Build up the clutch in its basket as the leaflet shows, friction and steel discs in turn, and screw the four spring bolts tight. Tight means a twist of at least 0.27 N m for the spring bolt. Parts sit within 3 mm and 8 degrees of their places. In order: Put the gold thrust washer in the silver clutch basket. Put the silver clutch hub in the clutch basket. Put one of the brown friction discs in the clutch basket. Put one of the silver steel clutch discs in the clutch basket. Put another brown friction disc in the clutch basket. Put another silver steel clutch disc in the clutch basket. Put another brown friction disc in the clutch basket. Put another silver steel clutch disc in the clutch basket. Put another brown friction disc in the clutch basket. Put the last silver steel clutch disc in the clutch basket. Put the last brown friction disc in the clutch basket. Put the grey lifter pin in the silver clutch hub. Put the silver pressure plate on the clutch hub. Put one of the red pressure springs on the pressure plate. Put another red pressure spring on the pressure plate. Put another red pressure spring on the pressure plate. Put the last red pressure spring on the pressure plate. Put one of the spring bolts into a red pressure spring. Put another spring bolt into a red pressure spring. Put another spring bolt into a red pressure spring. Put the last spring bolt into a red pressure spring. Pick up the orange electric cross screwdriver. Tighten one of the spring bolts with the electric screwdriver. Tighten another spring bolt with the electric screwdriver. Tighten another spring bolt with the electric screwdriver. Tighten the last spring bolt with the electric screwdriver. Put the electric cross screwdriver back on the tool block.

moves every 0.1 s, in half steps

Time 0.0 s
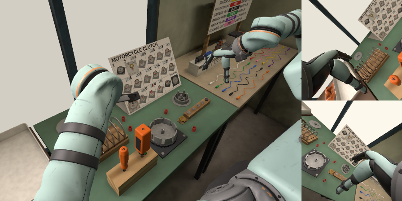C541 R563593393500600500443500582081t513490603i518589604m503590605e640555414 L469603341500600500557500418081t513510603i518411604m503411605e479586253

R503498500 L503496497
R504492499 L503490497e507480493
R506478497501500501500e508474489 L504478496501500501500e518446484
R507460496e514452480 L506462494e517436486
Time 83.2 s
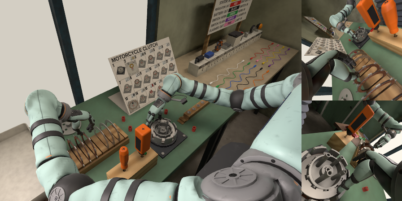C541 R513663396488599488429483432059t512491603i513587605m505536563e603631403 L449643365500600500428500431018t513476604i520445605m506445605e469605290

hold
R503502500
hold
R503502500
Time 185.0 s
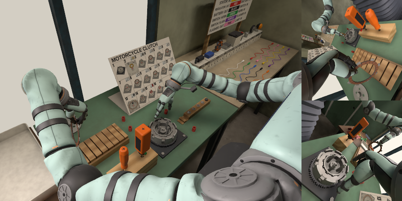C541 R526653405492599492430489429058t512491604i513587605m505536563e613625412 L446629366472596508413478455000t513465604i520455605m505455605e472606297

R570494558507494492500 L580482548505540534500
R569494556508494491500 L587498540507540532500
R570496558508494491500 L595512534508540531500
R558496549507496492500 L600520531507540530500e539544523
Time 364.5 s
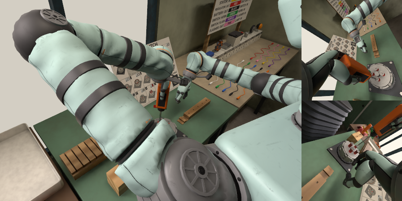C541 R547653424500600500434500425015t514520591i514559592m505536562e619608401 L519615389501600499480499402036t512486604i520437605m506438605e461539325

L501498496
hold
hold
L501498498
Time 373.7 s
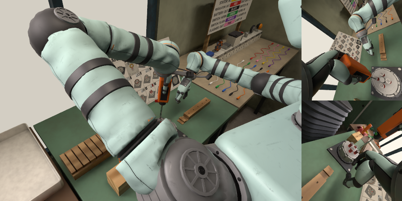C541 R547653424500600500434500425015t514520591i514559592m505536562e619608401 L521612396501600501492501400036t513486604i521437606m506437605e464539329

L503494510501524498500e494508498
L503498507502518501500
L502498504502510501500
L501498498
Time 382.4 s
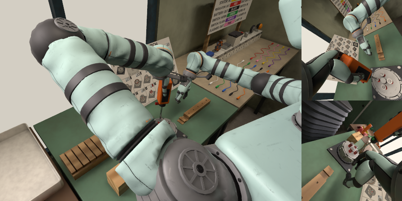C541 R547653424500600500434500425015t514520591i514559592m505536562e619608401 L520617398502600501485501401036t522486604i519436605m505441605e463544330

L502496497500466500500
L502494497500458500500t484474492i501515497
L502496497500458500500
L501494496500468500500t489475493i500513498
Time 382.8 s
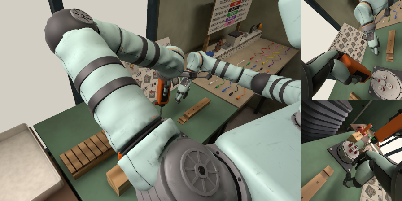C541 R547653424500600500434500425015t514520591i514559592m505536562e619608401 L520617398502600501518501402037t511486604i521437606m506438605e468541334

L500492497499478502500
L500492497500482503500
L498490496502484501500
L499488494500488500500t498476494i499511498m499512496
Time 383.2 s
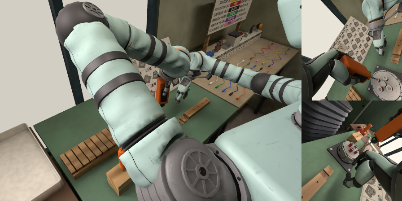C541 R547653424500600500434500424015t514520591i514559592m505536562e619608401 L520617398501600501533501406036t506486604i522438606m507437606e473538336

L501488496500490500500
L501486496500492500500t501476494
L501484496500496500500
L501484496500502500500t504476494
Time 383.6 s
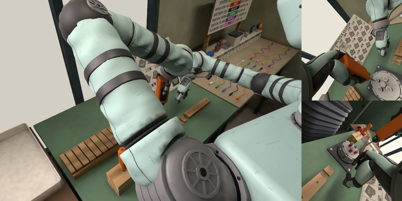C541 R547653424500600500434500424015t514520591i514559592m505536562e619608401 L520615398501600502538501407035t502485603i522439606m507436606e474537336

L501490496500506500500
L500494497t509476495i498509498m498514496
hold
Lt509476494
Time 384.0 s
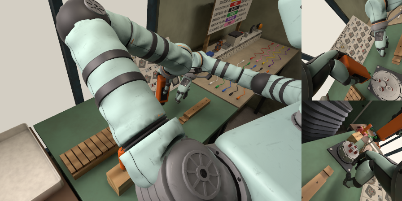C541 R547653424500600500434500425015t514520591i514559592m505536562e619608401 L520615398501600501535501406036t506486604i522438606m506437606e474537336

hold
L501494496t508475494i498511497
L502486494500504500500
L506480492500508500500
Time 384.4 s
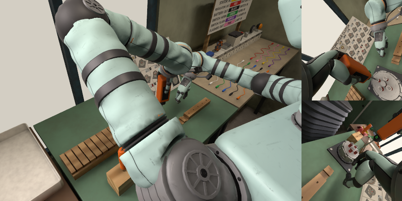C541 R547653424500600500434500424015t514520591i514559592m505536562e619608401 L520613397501600501533501406036t511486604i521437606m506437606e473536335

L512484484500520500500
L518492476501532498500
L520494475501538498500
L520496475501538498500t505475494m499512496e476510485
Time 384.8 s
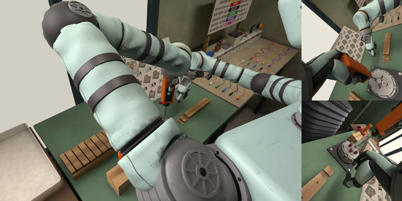C541 R547653424500600500434500425015t514520591i514559592m505536562e619608401 L525612393502600501510501400036t512486604i521437605m506437606e469537332

L522496474502538497500
L522494474501536498500
L518494476501530498500
L513496482501524498500
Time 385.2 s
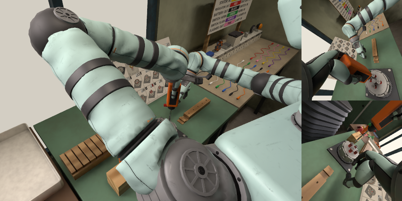C541 R547653424500600500434500425015t514520591i514559592m505536562e619608401 L529612388504600502484503401037t514487605i521437605m505438605e465539329

L508500489500514500500
L504500495
hold
L500498497
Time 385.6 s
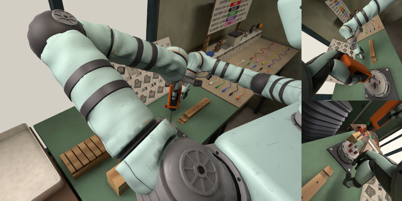C541 R547653424500600500434500425015t514520591i514559592m505536562e619608401 L529613388504600502480503402037t514487605i521437605m505438605e464540329

hold
hold
hold
L498496499499500502500
L496496499498500503500
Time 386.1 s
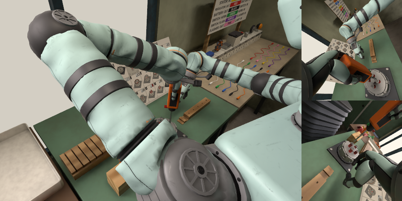C541 R547653424500600500434500425015t514520591i514559592m505536562e619608402 L529613388503600501480502402037t514487605i521437605m505438605e464540329

L498496499498500503500
L500496497t501474493i498513497
hold
hold
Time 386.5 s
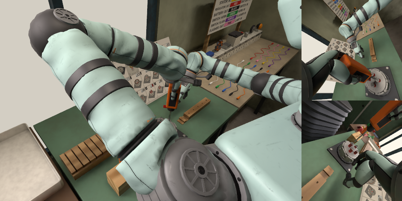C541 R547653424500600500434500425015t514520591i514559592m505536562e619608402 L529613388502600500480501402037t513486604i521437605m505438605e464540329

L500496497
hold
L500498497
L500500497
L500502497
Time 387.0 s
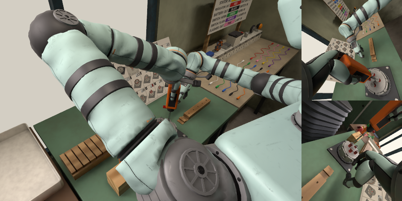C541 R547653424500600500434500425015t514520591i514559592m505536562e619608401 L528614388502600500480501402036t513486604i520437605m505438605e464540329

L500502497
hold
L502498497
L502498497
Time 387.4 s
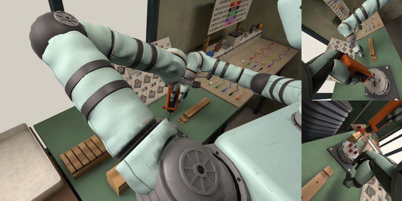C541 R547653424500600500434500425015t514520591i514559592m505536562e619608402 L528615388502600500480501402036t513486604i520437605m505438605e464541330

hold
hold
L500498497
L500502497
hold
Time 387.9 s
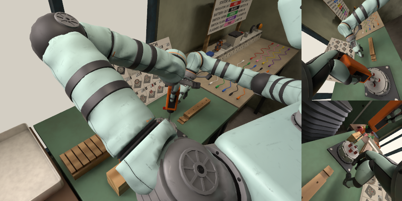C541 R547653424500600500434500425015t514520591i514559592m505536562e619608401 L528616388502600500480501402036t513486604i520437605m505438605e464542330

L501500498
L501502498
hold
L500502497
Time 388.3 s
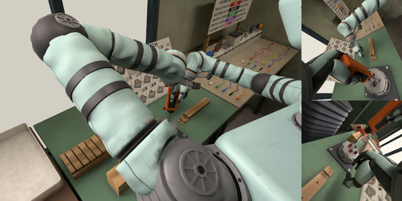C541 R547653424500600500434500425015t514520591i514559592m505536562e619608401 L528616388502600501480501402036t513486604i520437605m505438605e464542330

hold
hold
hold
hold
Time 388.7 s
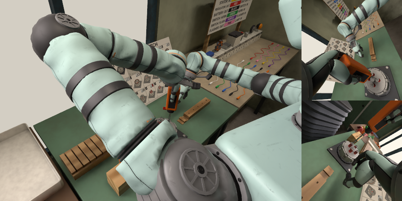C541 R547653424500600500434500425015t514520591i514559592m505536562e619608402 L528616388502600500480501402036t513486604i520437605m505438605e464542330

hold
L500502497
hold
hold
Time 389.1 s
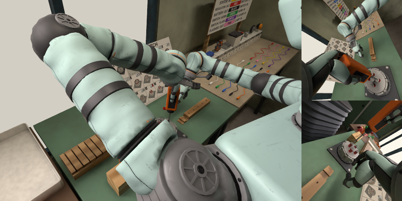C541 R547653424500600500434500424015t514520591i514559592m505536562e619608402 L528616388502600500480501402036t513486604i520437605m505438605e464542330

L501502496
hold
L500502497
hold
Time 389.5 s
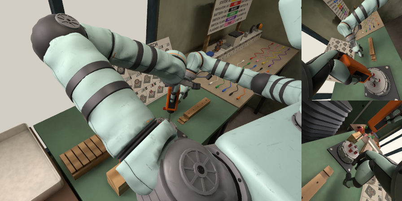C541 R547653424500600500434500425015t514520591i514559592m505536562e619608402 L528616388502600500480501402036t513486604i520437605m505438605e464542330

L500504497
hold
hold
hold
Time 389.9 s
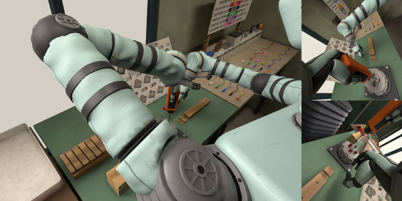C541 R547653424500600500434500425015t514520591i514559592m505536562e619608402 L528616388502600501480501402036t513486604i520437605m505438605e464542330

hold
hold
hold
hold
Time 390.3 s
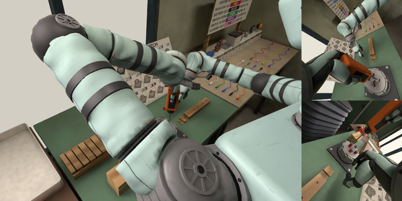C541 R547653424500600500434500425015t514520591i514559592m505536562e619608402 L528616388502600501480501402036t513486604i520437605m505438605e464542330

hold
L500504497
hold
hold
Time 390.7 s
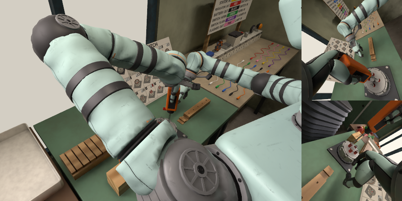C541 R547653424500600500434500425015t514520591i514559592m505536562e619608402 L528616388502600501480501402036t513486604i520437605m505438605e464542330

hold
hold
hold
L500504497
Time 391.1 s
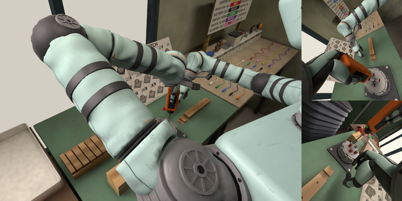C541 R547653424500600500434500425015t514520591i514559592m505536562e619608402 L528616388502600501480501402036t513486604i520437605m505438605e464542330

hold
hold
hold
L500504497
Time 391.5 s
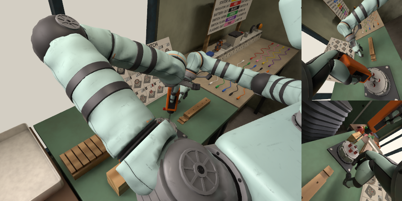C541 R547653424500600500434500425015t514520591i514559592m505536562e619608402 L528617388502600501480501402036t513486604i520437605m505438605e464543330

hold
hold
hold
L500504497
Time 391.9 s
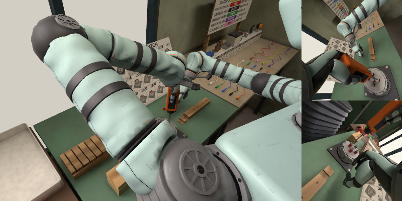C541 R547653424500600500434500425015t514520591i514559592m505536562e619608402 L528617388502600500480501402036t513486604i520437605m505438605e464543330

hold
hold
hold
hold
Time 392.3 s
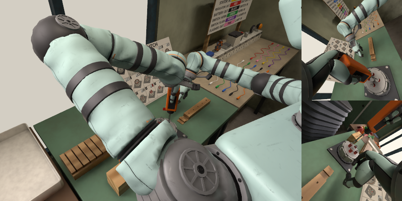C541 R547653424500600500434500425015t514520591i514559592m505536562e619608402 L528617388502600500480501402036t513486604i520437605m505438605e464543330

hold
hold
hold
hold
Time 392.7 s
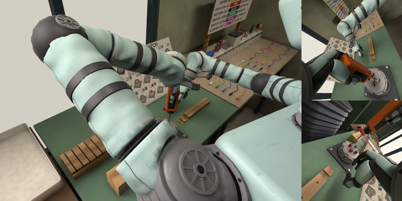C541 R547653424500600500434500425015t514520591i514559592m505536562e619608402 L528617388502600500480501402036t513486604i520437605m505438605e464543330

hold
hold
L500504497
hold
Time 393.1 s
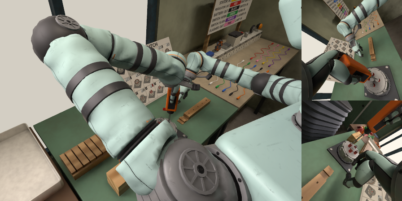C541 R547653424500600500434500425015t514520591i514559592m505536562e619608402 L528617388502600500480501402036t513486604i520437605m505438605e464543330

hold
hold
L500504497
hold
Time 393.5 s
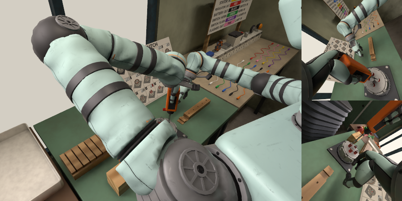C541 R547653424500600500434500425015t514520591i514559592m505536562e619608402 L528617388502600500481501402036t514486604i520437605m505438605e464543330

Lt500475493m500511496
hold
hold
Lt493475493m501509497
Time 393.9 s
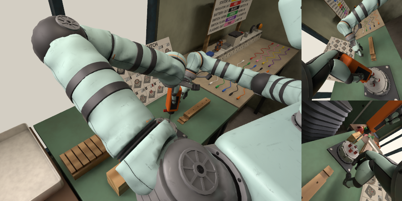C541 R547653424500600500434500424015t514520591i514559592m505536562e619608402 L528617388502600500482501402036t522486604i519435605m505440604e464543330

L502502497t489475493i500515497m501508498
L502504497
Lt487475493
hold
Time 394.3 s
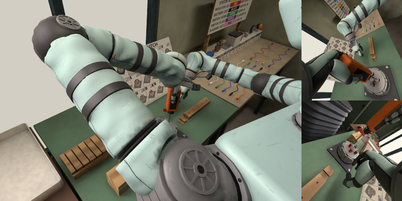C541 R547653424500600500434500425015t514520591i514559592m505536562e619608402 L528617388502600500482501402036t517486604i519436605m506439605e464543331

hold
hold
Lt489475493
hold
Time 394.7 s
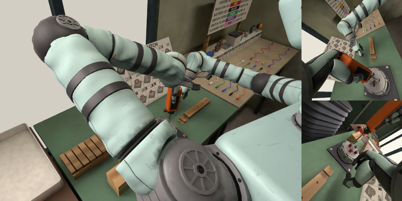C541 R547653424500600500434500424015t514520591i514559592m505536562e619608402 L528617388502600500483501402036t520487604i519436605m506440605e464543331

Lt485474493i501515498m501507498
hold
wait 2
L501500496500488503500
L501496496500470503500
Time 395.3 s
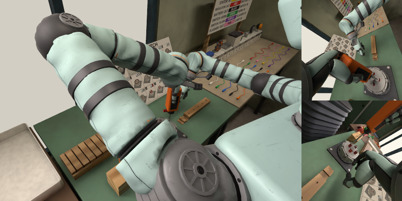C541 R547653424500600500434500425015t514520591i514559592m505536562e619608402 L528617388501600501492501400037t518487604i520436606m506439605e465542331

L502496497500464500500
L502496497500464500500
L501494496502470501500t490475492i500513497m500510497
L499494494502478501500
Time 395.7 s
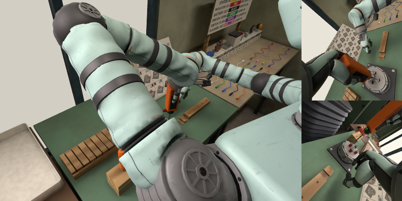C541 R547653424500600500434500425015t514520591i514559592m505536562e619608402 L528617388501600501519501402036t509486604i521437606m507437605e472539335

L499492494500482500500
L500490497500484500500
L500488497500486500500
L501488496500490500500t500476494i498511498m498512496
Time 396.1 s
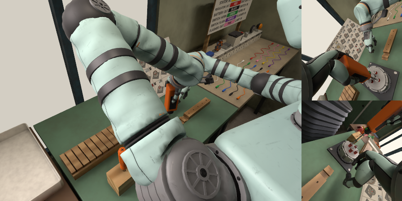C541 R547653424500600500434500424015t514520591i514559592m505536562e619608402 L528617388501600501532501405036t505485603i522438605m508436606e476536337

L501486496500492500500
L499484494t503477495m498513496
L499484494499502502500
L500492497499508502500t508477495m498514496
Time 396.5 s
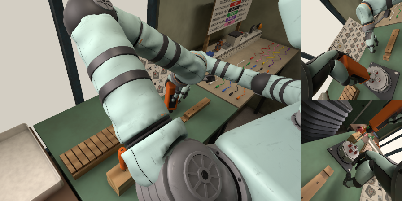C541 R547653424500600500434500425015t514520591i514559592m505536562e619608401 L528615387501600501533501406035t502485603i522439605m507436606e477534336

Lt509476495
L500496497t510476495i498510498
hold
Lt509475494
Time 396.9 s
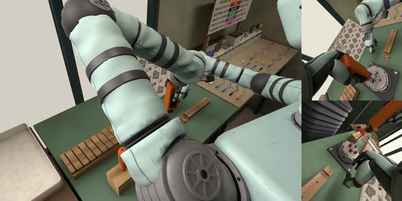C541 R547653424500600500434500424015t514520591i514559592m505536562e619608401 L528615388501600501531501405036t508486604i521438606m506437606e476535336

L500492497
L500478497
L500458497498502499500
L501428498494508498500
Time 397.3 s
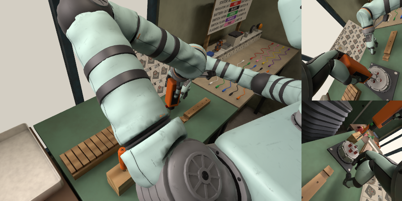C541 R547653424500600500434500425015t514520591i514559592m505536562e619608401 L528609388501600499530499405036t511486604i521437606m506438606e475532334

L500406497491512499500t505474494i498512497m499512496
L498396496491514499500
L497396493490518497500
L491404479491528496500
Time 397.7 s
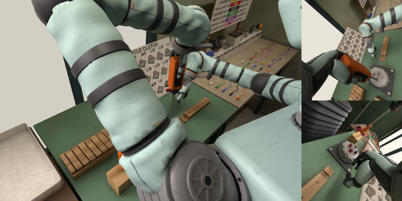C541 R547653424500600500434500425015t514520591i514559592m505536562e619608401 L528587386502600492517492402036t513486605i521437606m506438606e472525325

L483416463492538494500
L473442448495546494500
L467470439499548492500
L464492434500550493500
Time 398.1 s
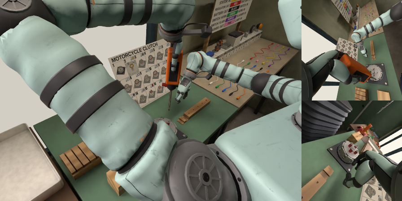C541 R547653424500600500434500425015t514520591i514559592m505536562e619608401 L522577375504599489482490402037t513486605i521437606m506438605e460528311

L462508433500550493500
L461528435503550492500
L460548439505546494500
L462566447506538495500
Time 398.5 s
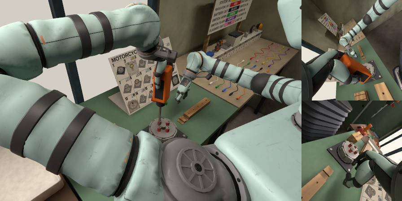C541 R547653424500600500434500425015t514520591i514559592m505536562e619608401 L513586362505599491448495415037t513486605i521437606m506438605e447541296

L465580457507530497500
L467586466508524499500e478546452
L470588473508518499500
L473588476508516499500
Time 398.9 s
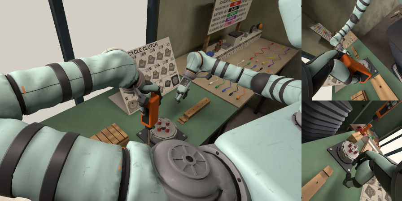C541 R546653424500600500434500424015t514520591i514559592m505536562e619608401 L506606355506600497434502425037t513486605i521437606m506438605e441552284

L476582478507514500500
L485558487504508501500
L496534495
L503516500
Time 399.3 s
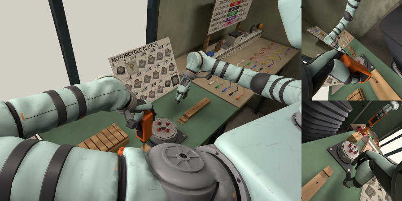C541 R546653424500600500434500425015t514520591i514559592m505536562e619608401 L502618353506600500430504428037t513486605i521437606m506438605e440559281

L504504498
hold
hold
L501496498
hold
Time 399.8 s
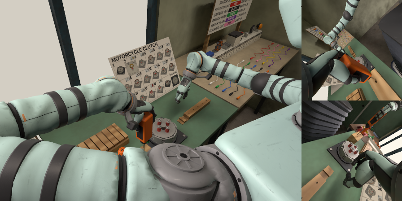C541 R547653424500600500434500425015t514520591i514559592m505536562e619608401 L503619353506600500430504428037t513486605i521437606m506438605e440559281

hold
hold
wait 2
L506494499
hold
